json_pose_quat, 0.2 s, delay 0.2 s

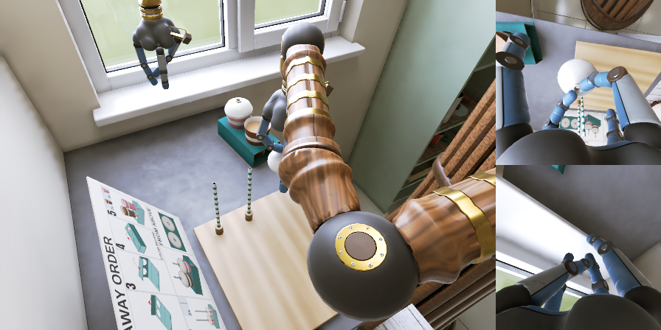R 843 -377 1069, 0 0 -100, 97 24 0, 0, tips 0 27 160, 32 5 189, -1 35 190, -32 3 189. L 496 -57 1036, 0 1 -100, -98 20 0, 13, tips 0 16 162, 116 0 177, 0 -17 162, -117 0 177. Base. Camera 630 488 1585, -4 -67 -74, -100 5 1
{"right": {"position": [0.843, -0.377, 1.069], "rotation": [0.000, 0.616, 0.788, 0.000], "gripper": 0.000, "thumb": [0.000, 0.027, 0.160], "index": [0.032, 0.005, 0.189], "middle": [-0.001, 0.035, 0.190], "ring": [-0.032, 0.003, 0.189]}, "left": {"position": [0.496, -0.057, 1.036], "rotation": [0.001, -0.634, 0.774, 0.004], "gripper": 0.013, "thumb": [0.000, 0.016, 0.162], "index": [0.116, 0.000, 0.177], "middle": [0.000, -0.017, 0.162], "ring": [-0.117, 0.000, 0.177]}, "base": [0.000, 0.000, 0.000]}

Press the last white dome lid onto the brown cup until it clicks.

{"right": {"thumb": [0.000, 0.029, 0.159], "middle": [-0.001, 0.033, 0.189], "ring": [-0.032, 0.004, 0.190]}, "left": {"position": [0.535, -0.149, 1.040], "rotation": [-0.001, -0.633, 0.774, -0.001], "gripper": 0.000, "thumb": [0.000, 0.013, 0.161], "middle": [0.000, -0.012, 0.159], "ring": [-0.117, 0.000, 0.176]}}
